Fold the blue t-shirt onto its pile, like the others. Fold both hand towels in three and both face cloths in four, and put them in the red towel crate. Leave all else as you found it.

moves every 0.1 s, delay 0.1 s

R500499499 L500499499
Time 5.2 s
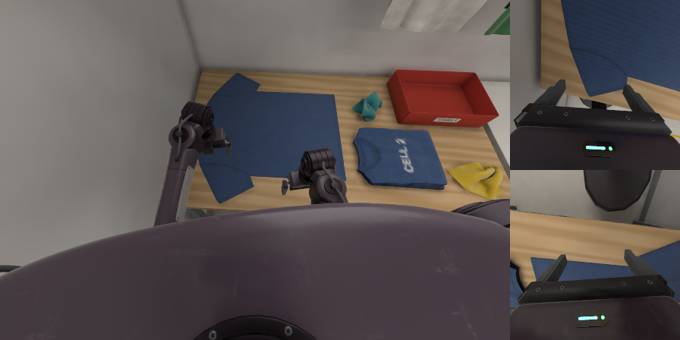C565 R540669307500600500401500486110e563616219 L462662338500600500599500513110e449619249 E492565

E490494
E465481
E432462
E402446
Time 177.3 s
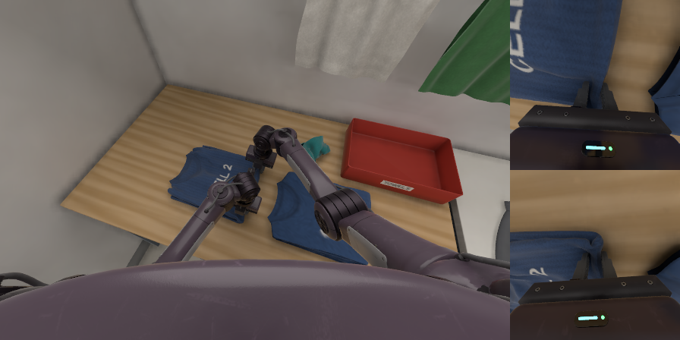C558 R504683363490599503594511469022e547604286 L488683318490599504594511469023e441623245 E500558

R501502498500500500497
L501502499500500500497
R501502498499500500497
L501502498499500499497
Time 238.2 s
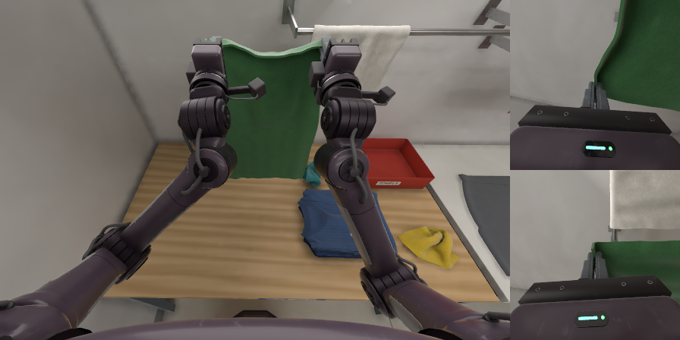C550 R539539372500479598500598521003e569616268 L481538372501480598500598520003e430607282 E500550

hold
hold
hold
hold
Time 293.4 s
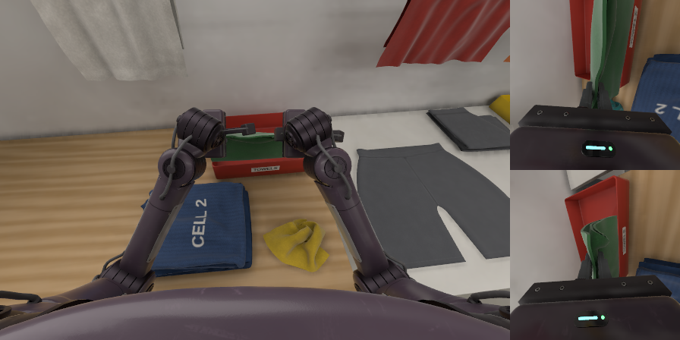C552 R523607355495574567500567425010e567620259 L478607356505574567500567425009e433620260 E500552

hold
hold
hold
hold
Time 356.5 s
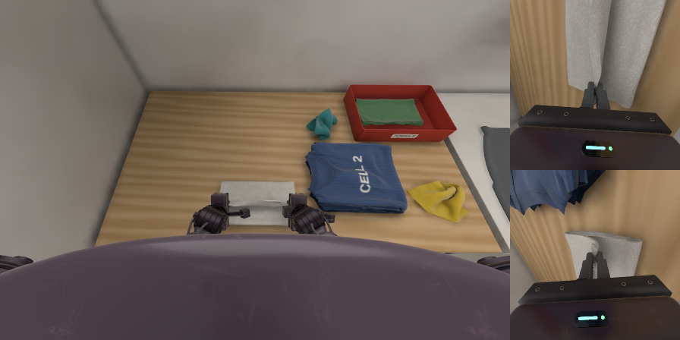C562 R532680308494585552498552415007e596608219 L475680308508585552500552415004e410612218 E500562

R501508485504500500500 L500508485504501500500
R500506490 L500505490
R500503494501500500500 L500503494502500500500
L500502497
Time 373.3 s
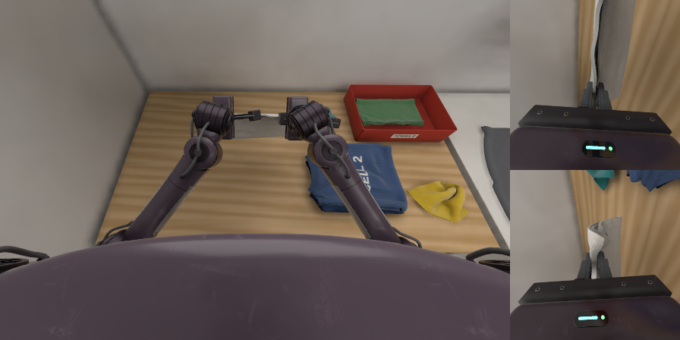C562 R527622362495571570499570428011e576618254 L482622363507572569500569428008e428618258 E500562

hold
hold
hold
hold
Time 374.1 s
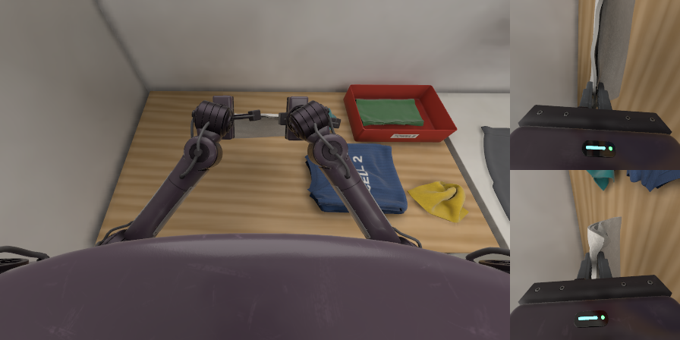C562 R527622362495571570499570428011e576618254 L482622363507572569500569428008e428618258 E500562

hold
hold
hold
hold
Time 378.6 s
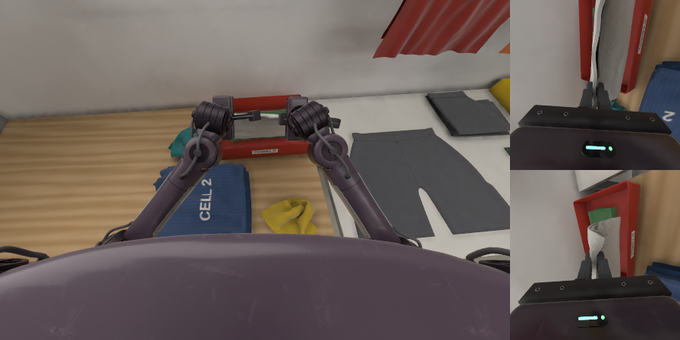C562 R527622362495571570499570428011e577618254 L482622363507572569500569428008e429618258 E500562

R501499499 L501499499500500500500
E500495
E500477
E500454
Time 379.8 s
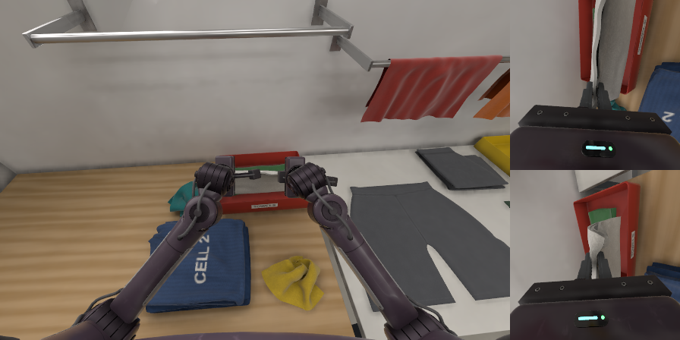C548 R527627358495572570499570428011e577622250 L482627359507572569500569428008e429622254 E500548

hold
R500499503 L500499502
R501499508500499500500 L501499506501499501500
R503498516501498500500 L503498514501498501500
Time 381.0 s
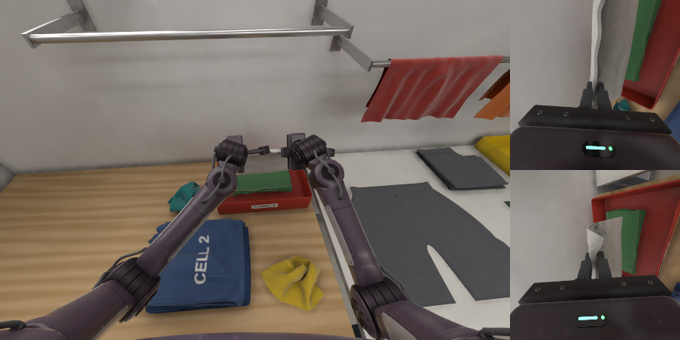C548 R530626385490569572505572431011e562619265 L486625383498569572505572431008e437615273 E500548

R499495536 L499496532503499500500
R497495536503499500500e491481529 L497495533503500500500
R497494535503500500500e490479528 L496495534503500500500
R497494535503500500500 L496495535503500500500
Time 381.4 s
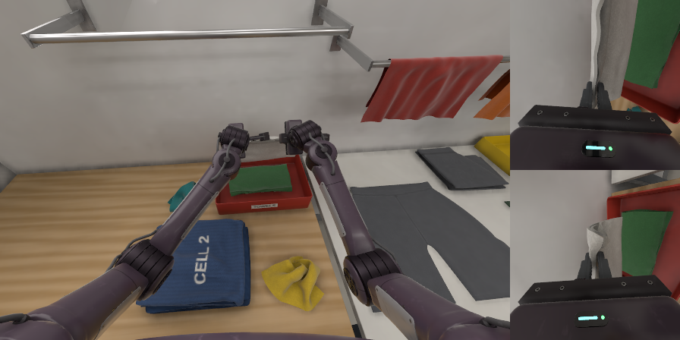C548 R530625402490567574506574433011e560612277 L485624398497567575506575434008e444610280 E500548

R497493535503500500500 L496494534503500500500
R497494531503500500500 L497494531503500500500
R498494526503500500500 L497495527
R499495518 L498496518502500500500
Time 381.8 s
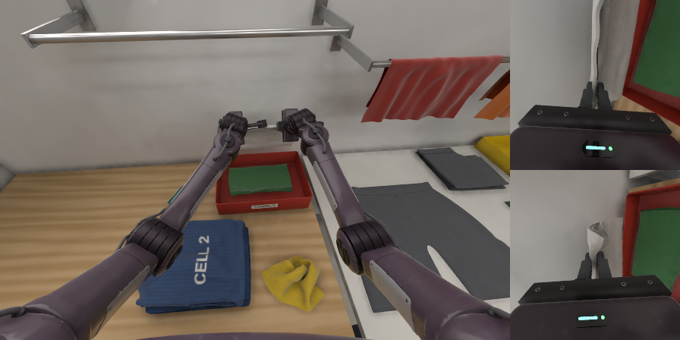C548 R529623417489565576506576436011e556602288 L484622413497564577506577436008e449602289 E500548

R499496510 L499497509
L499498502
hold
R501498498 L499498498
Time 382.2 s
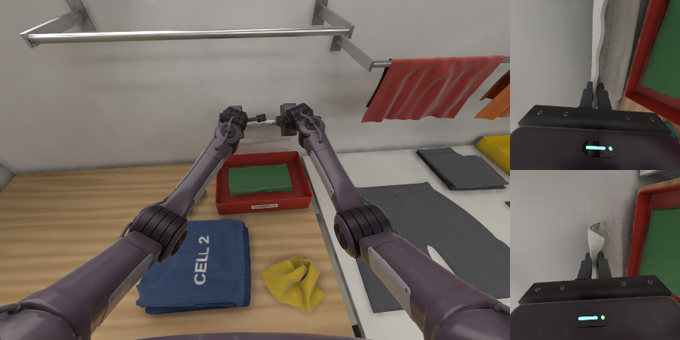C548 R528622423489563577506577437011e555596292 L484622419497563577506578437008e451597292 E500548

R501498499501500500500
L499499499501500500500
R500499498
hold
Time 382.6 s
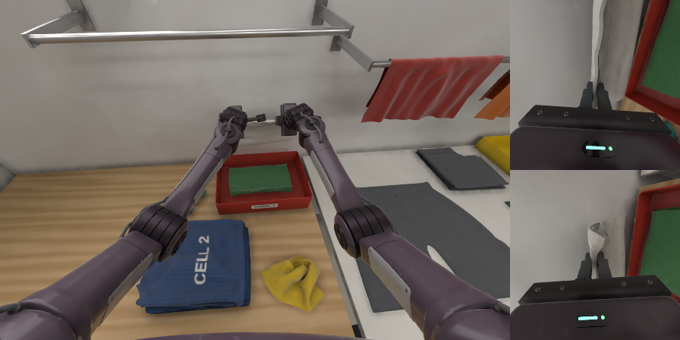C548 R528622423489563577505578437011e555596293 L484622419497563578506578437008e451597292 E500548

hold
hold
hold
hold
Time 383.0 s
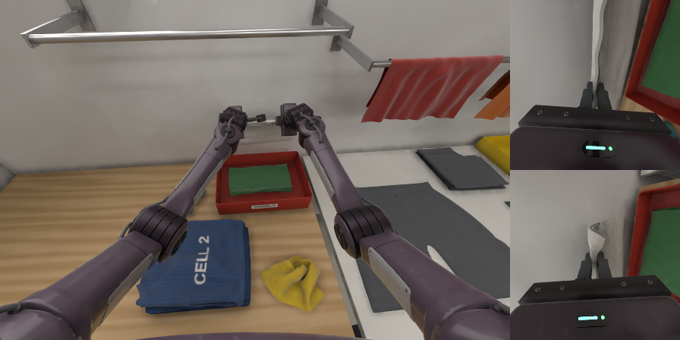C548 R528622423489563577505578437011e555597292 L483622419497563578506578438008e451597292 E500548

hold
hold
hold
hold
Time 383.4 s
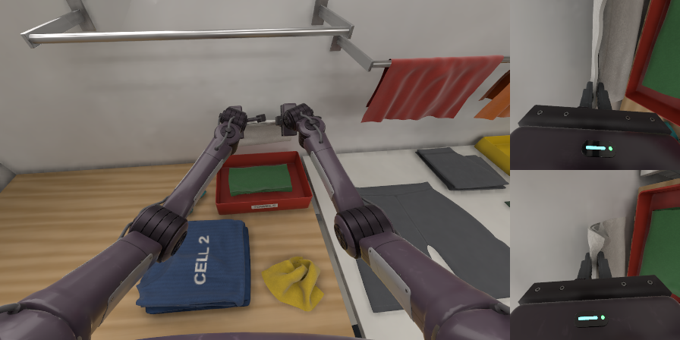C548 R528622423489563577505578437011e555596292 L483622419497563578506578437008e451597292 E500548

hold
hold
hold
hold
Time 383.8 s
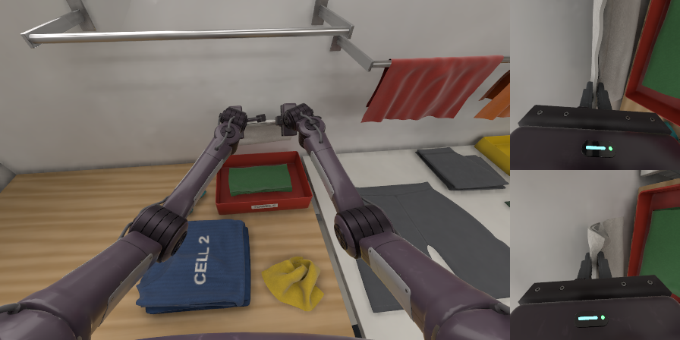C548 R528622423489563577505578437011e555596292 L483622419497563578506578438008e451597292 E500548

hold
hold
hold
hold
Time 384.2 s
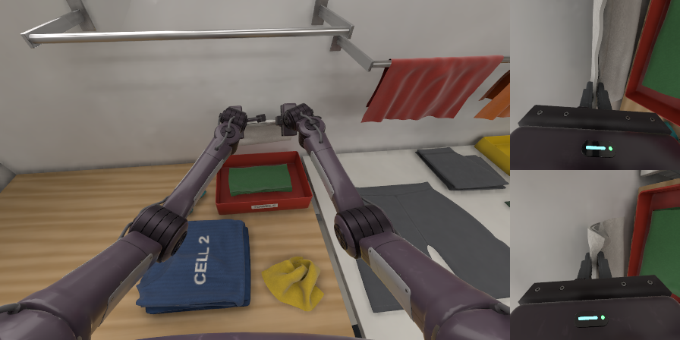C548 R528622423489563577505578437011e555596292 L483622419497563578506578438008e451597292 E500548

hold
hold
hold
hold
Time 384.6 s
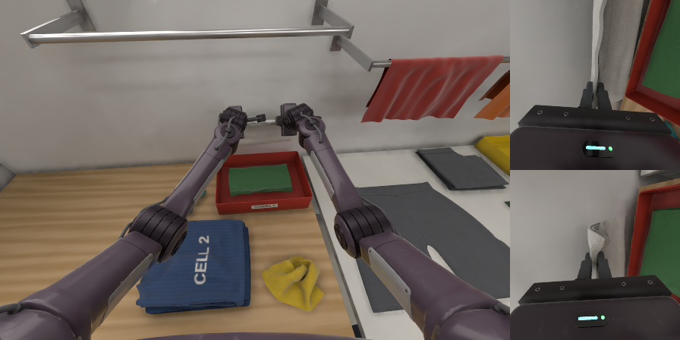C548 R528622423489563577505578437011e555596292 L483622419497563578506578438008e451597292 E500548

R500500498 L499500498e506498502
R500505498e497502503 L499505498e506503502
R500512498e497509503 L499512498e503509503
R500518498e498514503 L499518498e502514503
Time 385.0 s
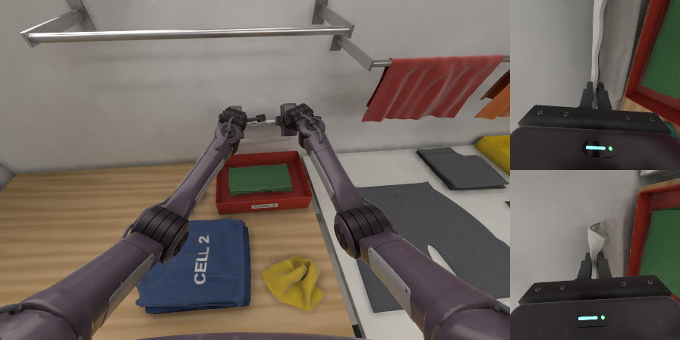C548 R528622423489563577506578437011e555597292 L483622419497563578506578437008e452597292 E500548

R500523499e499515503 L499523499e502516502
R500523498e499515503 L500523498e502516502
R500519498e499515503 L500519498e502515503
R500516498e499515504 L499517498e502515503
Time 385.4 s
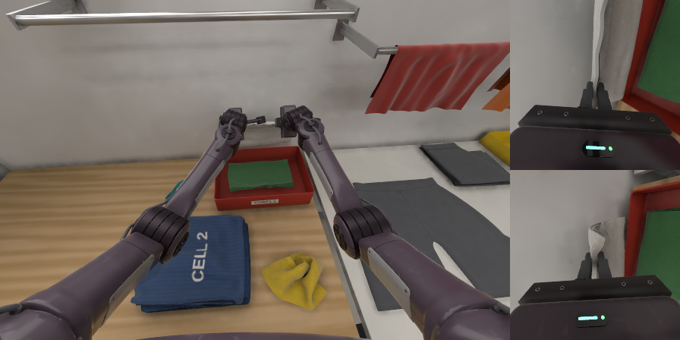C548 R528624423489563577505578437011e555597292 L484624419497563578506578437008e452597292 E500548

R500517498e498515504 L499517498e502516503
R500517498e498515503 L499517498e502516503
R500517498e499515503 L499517498e502515503
R500517498e499515503 L499517498e502515503
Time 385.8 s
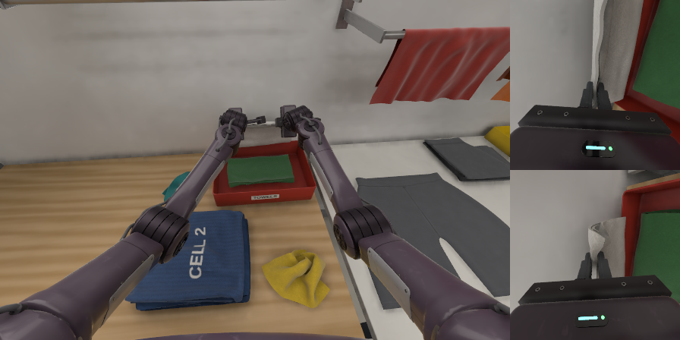C548 R528624423489563577505578437011e555597292 L483623419497563578506578438008e452597292 E500548

R500518498e498515503 L499518498e502516503
R500518498e498515503 L499518498e502516503
R500516498e499515504 L499516498e502515503
R500510498e499513504 L499510499e502514504
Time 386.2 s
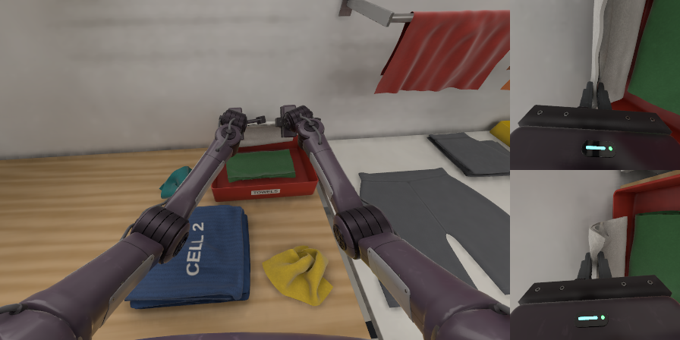C548 R528624423489563577505578437011e555597292 L483623419497563578506578437008e452597292 E500548

R500503498 L500503499
L500499498
hold
hold
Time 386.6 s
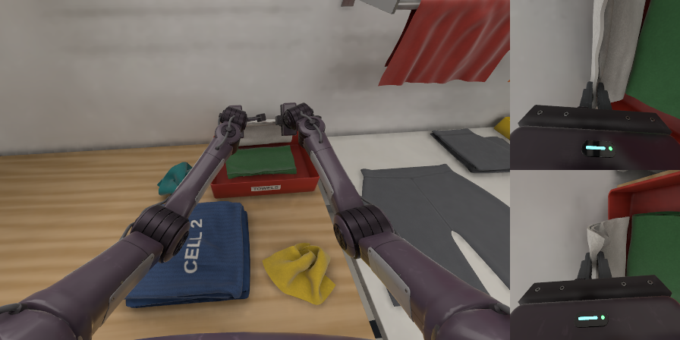C548 R528622423489563577505578437011e555596292 L483621420497563578506578438008e452597292 E500548

hold
hold
R500499499
hold
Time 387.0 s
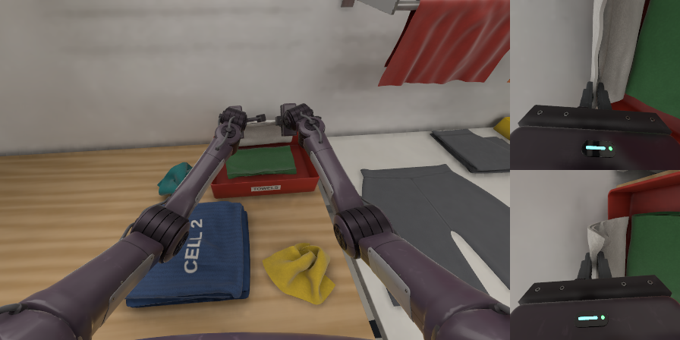C548 R528622423489563577505578437011e555597293 L483622420497563578506578437008e452597292 E500548

hold
hold
hold
R500502498500501499500 L499503498
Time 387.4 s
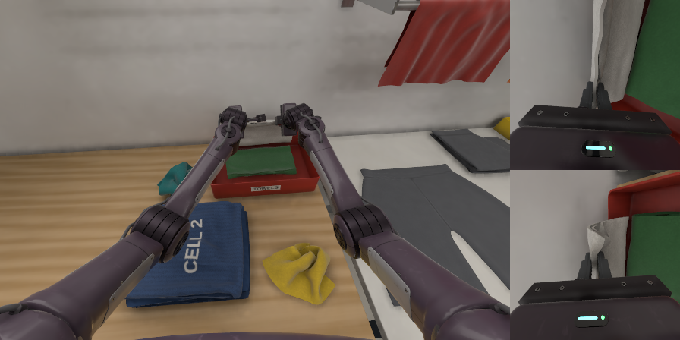C548 R528622424489563577505578437011e555596293 L483622420497563578506578438008e452597292 E500548

R500507498 L499507498500500501500
R500513497498501499500 L499514497498499501500
R501519496496501499500 L499519496496499501500
R501521493494501498500 L500521493494499500500
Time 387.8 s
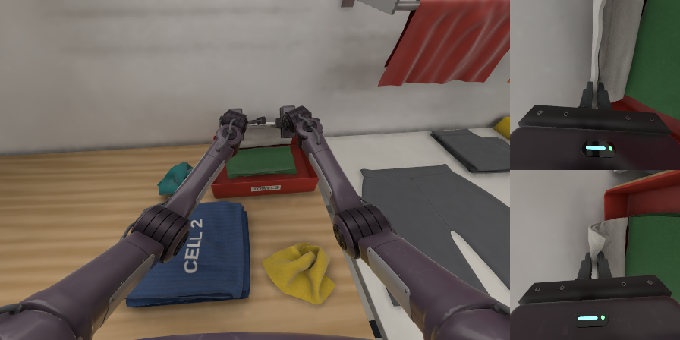C548 R528626423491564576506577436011e554596293 L483625419496564577505577436008e453597292 E500548

R502521488492501498500 L501521488492499500500
R502519481490501498500 L501520481489499500500
R502519476488501498500 L501518476487499500500
R503517476487501498500 L501517476487499500500
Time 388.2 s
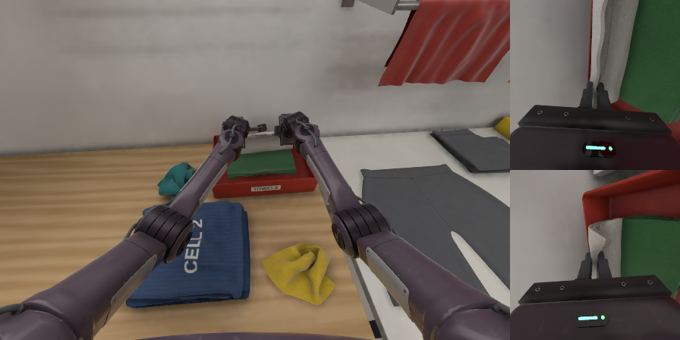C548 R529635419494573568506568427011e554597292 L484635415495573568506568427008e454597292 E500548

R502517477488500498500 L501518477488499499500
R502518477488500499500 L501518477488500499500
R502518477488500499500 L501517477488500499500
R502516477489500499500 L501516477489500499500
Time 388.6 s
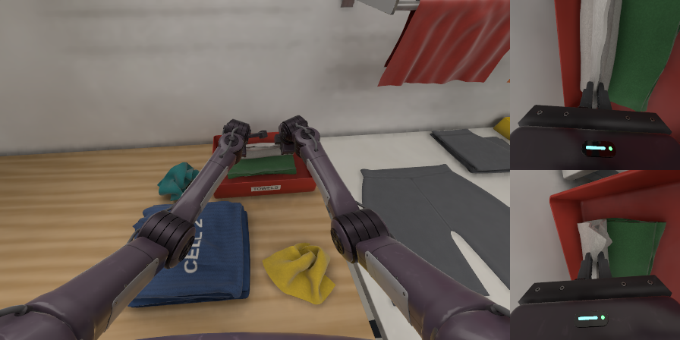C548 R530644409496584553507554416011e553599291 L485644405495584553507554416008e455599290 E500548

R502516477490500499500 L501516477491500499500
R502515478492500499500 L500515478492500499500
R501513480494500499500 L500513481493500500500
R502509485495500499500 L500509486495500500500
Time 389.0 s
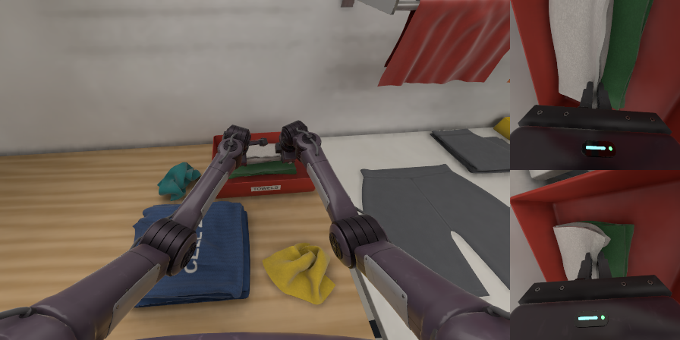C548 R530651400497591541508541409011e553601289 L485651396497591541508541409008e456602287 E500548

R501505491 L500506491497500500500
L500502495
R500500497499500500500
L499499498
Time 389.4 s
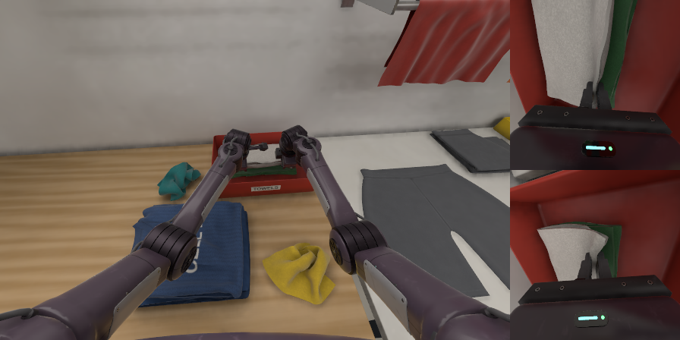C548 R531654396497593537508537407011e553603287 L486654392497593537508537407008e456604286 E500548

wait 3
L499499498
R500499498 L498499498
hold
L499499498
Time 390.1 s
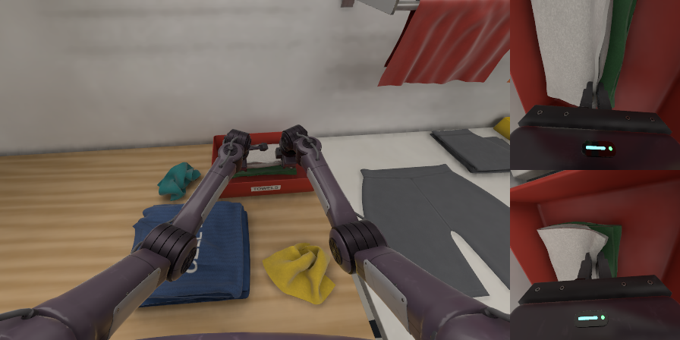C548 R531654396497593536508536407011e553603287 L486654392497593537508537407008e456604286 E500548

hold
hold
R500499497500500500525 L499499497499500500528
hold
R501498497 L499498497
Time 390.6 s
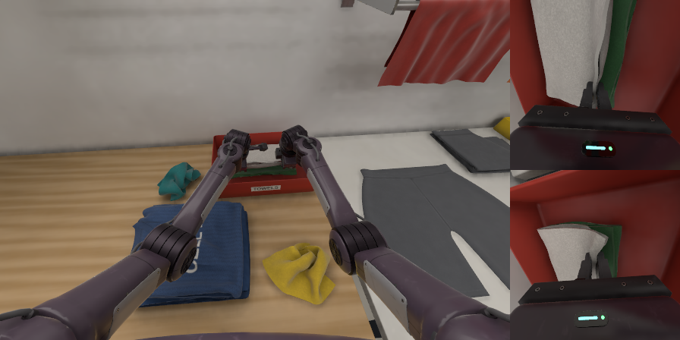C548 R531654395497593536508536407011e553603287 L486654391497593536508536407008e456604286 E500548

R501498497 L499498496
R500499496
R499498497 L500499498
L500498498
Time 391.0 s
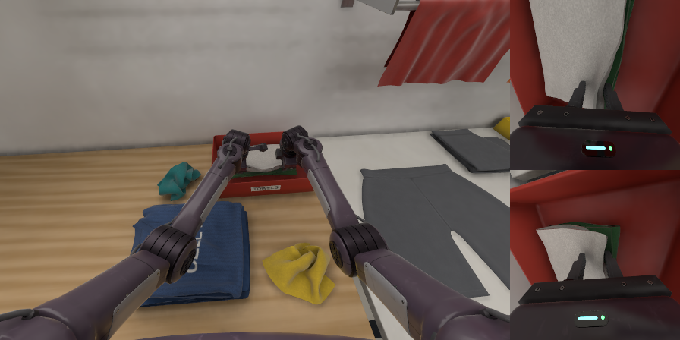C548 R531654395497593536508536407036e553604286 L485654391497593536508536407036e456605285 E500548

hold
R500499498
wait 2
R500499495498500500500 L500499495499500500500
R501498490497500499500 L501498490497500500500
R501496485496500499500 L501496484496500499500
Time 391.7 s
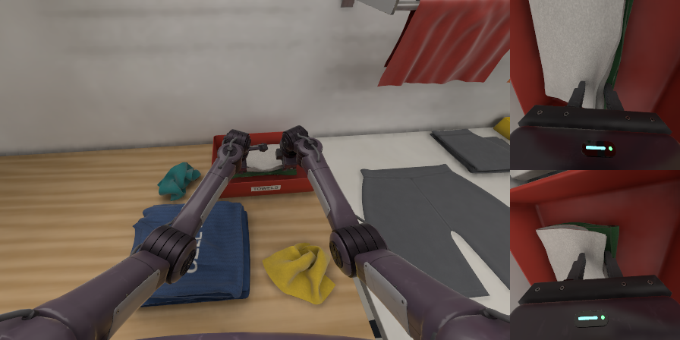C548 R531654394497594535508535407036e553604286 L486654390497594535508535407036e456605285 E500548

R501494481495500500500 L501493481496500499500
R501488483498500500500 L501489483
R501483487501500500500 L501484487501499500500
R501478490504500500500 L500478491503499501500
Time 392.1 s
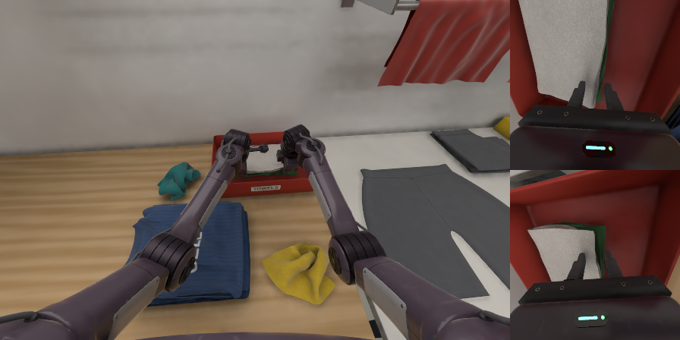C548 R531651387498595530508530405036e553607283 L486651383497595530508530405036e455608282 E500548

R500474492505500500500 L500474493505500501500
R500474493506500501500 L500474493507501500500
R500475494508500501500 L500476493508500500500
R500476494510500502500 L500476494509500500500
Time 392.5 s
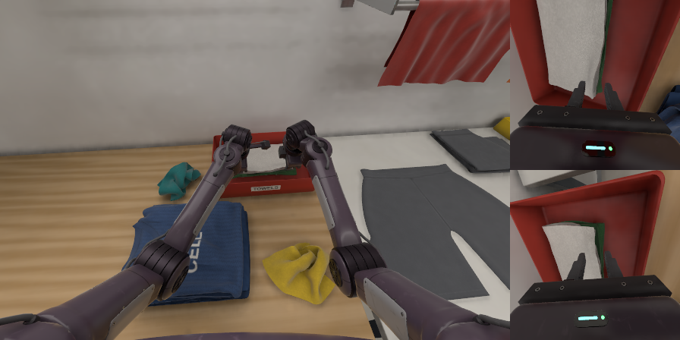C548 R532641384497593537508537408036e553611278 L487641380497593538508538408036e451611279 E500548

R500476494511499502500 L500475495511501500500
R500477495512499502500 L500477495513501500500
R500479496513499503500 L500479496513501500500
R500484497510499502500 L500485497510501500500
